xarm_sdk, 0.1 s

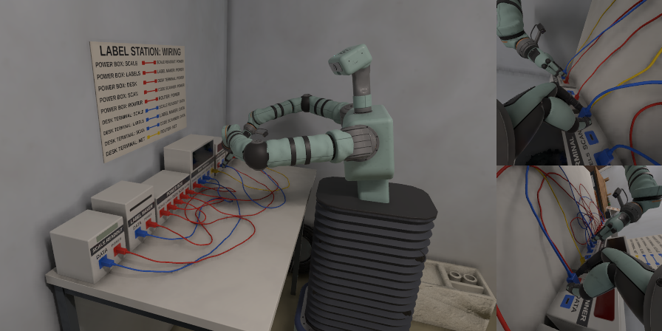R 607 -155 99, 43 0 -90, 0 100 0, 6, tips 14 26 104, 13 52 106, 6 37 56. L 606 26 99, 43 0 -90, 0 100 0, 6, tips 13 -27 104, 13 -53 105, 6 -37 56. Base. Camera 142 1266 574, 26 -90 -34, -96 -29 4
right.set_servo_cartesian([607.1, -155.4, 99.4, 179.7, 25.5, 179.7])
right.set_gripper_position(67)
right.move_thumb(13.6, 25.6, 104.0)
right.move_index(13.3, 51.6, 105.5)
right.move_middle(5.9, 37.4, 55.6)
left.set_servo_cartesian([605.9, 26.1, 99.5, -179.9, 25.4, 179.8])
left.set_gripper_position(60)
left.move_thumb(13.1, -26.7, 104.3)
left.move_index(12.8, -52.6, 105.5)
left.move_middle(5.6, -37.4, 55.5)
base.move(0.0, 0.0, 0.0)

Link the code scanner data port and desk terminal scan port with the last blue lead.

right.set_servo_cartesian([605.1, -155.2, 101.1, 179.8, 25.7, 179.7])
right.set_gripper_position(0)
right.move_thumb(13.8, 30.1, 103.0)
right.move_index(13.9, 46.9, 104.4)
right.move_middle(5.9, 37.5, 55.8)
left.set_servo_cartesian([603.9, 26.5, 101.0, -179.9, 25.6, 179.8])
left.set_gripper_position(0)
left.move_thumb(13.1, -31.9, 102.7)
left.move_index(13.3, -48.1, 104.4)
left.move_middle(5.5, -37.4, 55.7)
base.move(16.0, 0.1, 0.0)
